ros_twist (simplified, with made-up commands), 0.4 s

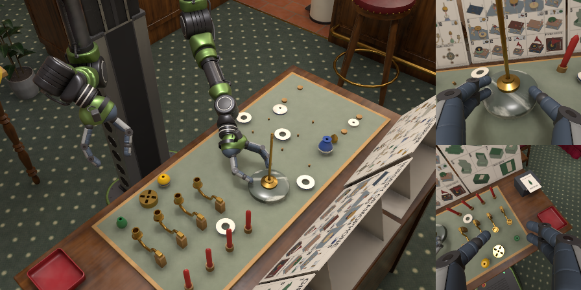R 446 -397 306, 53 -23 -82, -40 -92 0, 60, tips 0 -39 145, 12 38 147, -12 38 147. L 620 -24 65, 94 -1 -34, -8 -98 -17, 62, tips 0 43 145, 12 -36 147, -12 -36 147. Base. Camera 1183 -724 1112, -50 48 -72, 72 70 -4

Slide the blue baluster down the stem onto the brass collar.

right_twist: {linear: {x: 0.000, y: 0.001, z: 0.000}, angular: {x: 0.00, y: 0.00, z: 0.00}}
right_gripper: {position: 0.060}
right_thumb: {thumb_x: 0.000, thumb_y: 0.000, thumb_z: 0.000}
right_index: {index_x: 0.000, index_y: 0.000, index_z: 0.000}
right_middle: {middle_x: 0.000, middle_y: 0.000, middle_z: 0.000}
left_twist: {linear: {x: -0.001, y: 0.141, z: 0.028}, angular: {x: -0.08, y: 0.09, z: 0.24}}
left_gripper: {position: 0.058}
left_thumb: {thumb_x: 0.000, thumb_y: -0.003, thumb_z: 0.000}
left_index: {index_x: 0.000, index_y: 0.000, index_z: 0.000}
left_middle: {middle_x: 0.000, middle_y: 0.000, middle_z: 0.000}
cmd_vel: {linear: {x: 0.000, y: 0.000}, angular: {z: 0.000}}
